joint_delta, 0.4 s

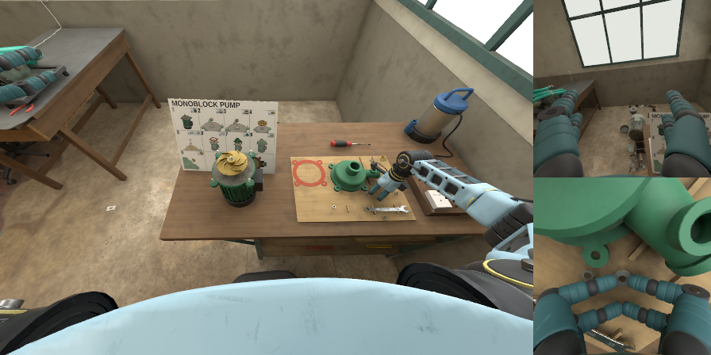R joints 31 64 -54 68 -105 64 -126, 432 -497 6, 0 0 -100, 59 -80 0, 11, tips 19 -13 109, 19 14 109, -19 6 108, -19 -7 108. L joints -7 48 47 137 -128 60 -83, 477 424 528, 100 4 -7, 3 -99 -14, 112, tips 19 66 131, 19 -66 131, -19 -66 131, -19 66 131. Torso joints 769. Base. Camera 122 -6 675, 53 -4 -84, -8 -100 0

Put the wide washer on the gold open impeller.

R504532507543510522514489t500503498i500496497m500498499r500502499 Li500500500m500500500 B500500500
